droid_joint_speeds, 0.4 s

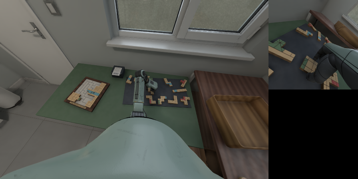R joints -3 25 86 -39 -108 79, 639 -93 29, 0 0 -100, 2 -100 0, 32, tips 19 21 149, 20 91 150, 8 53 83, -13 49 74. Torso joints 544. Base. Camera 102 9 781, 57 7 -82, 13 -99 0

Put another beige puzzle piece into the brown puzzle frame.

[0.00, 0.01, 0.04, -0.01, -0.04, -0.03, 0.85, 0.000, 0.000, 0.000, 0.000, 0.000, 0.000, 0.000, 0.000, -0.010, 0.000, 0.003, -0.010, 0.000, 0.000, 0.000, 0.000]
